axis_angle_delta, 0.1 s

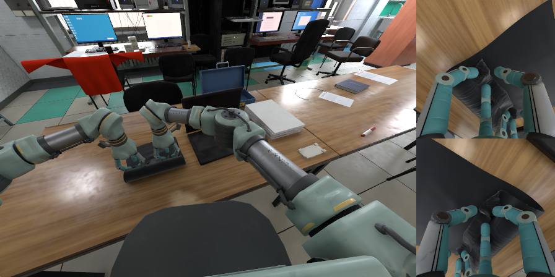R 532 138 784, 0 0 -100, -96 -26 1, 32, tips 0 -25 146, 20 11 146, -21 11 146. L 492 281 784, 0 0 -100, 97 26 0, 32, tips 0 26 146, 20 -12 146, -20 -11 145. Base. Head -6 45. Camera 108 -6 1304, 70 -8 -71, -10 -99 0

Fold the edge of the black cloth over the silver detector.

right position: 0.0 -1.1 3.9; rotation: 0.29 -0.94 -0.16 0.2; gripper: 4.1; thumb: 0.0 -0.4 0.0; index: 0.6 0.3 0.1; middle: -0.6 0.4 0.1
left position: -0.9 -1.2 3.6; rotation: 0.46 -0.89 -0.03 0.9; gripper: 4.6; thumb: 0.0 0.4 0.0; index: 0.7 -0.4 0.1; middle: -1.2 -0.8 0.1
base: 0.0 0.0 0.0
